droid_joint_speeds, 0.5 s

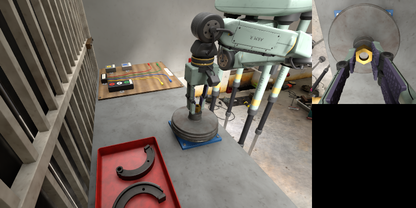R joints -76 110 73 99 68 102 -99, 664 182 111, 0 0 -100, 94 -33 0, 26. Torso joints 577. Base. Camera 1025 495 427, -44 -70 -55, -83 55 -3

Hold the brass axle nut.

[0.02, -0.06, -0.04, 0.01, 0.05, 0.05, 2.00, 1.00, 0.003, 0.000, 0.000, 0.000]
